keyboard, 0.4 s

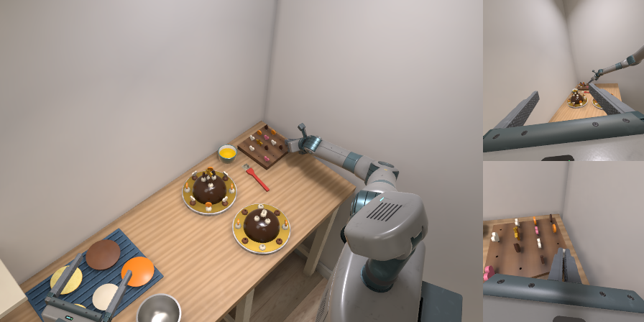R 289 1414 1376, -29 65 70, 92 0 38, 5. L -312 1005 502, 27 7 96, 96 8 -28, 128. Base. Camera 2342, 3 75 66, 100 -5 0

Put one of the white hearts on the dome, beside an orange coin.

R> a1 r47 s4
